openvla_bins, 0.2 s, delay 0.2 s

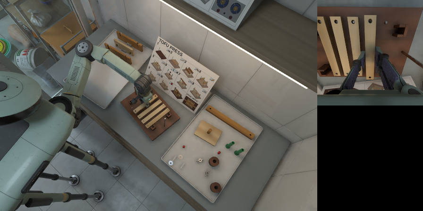R -79 -16 1252, -1 39 92, -64 -71 30, 23. Base. Camera 1212, 1 -39 -92

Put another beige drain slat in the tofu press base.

128 129 131 128 128 128 28 128 128 128
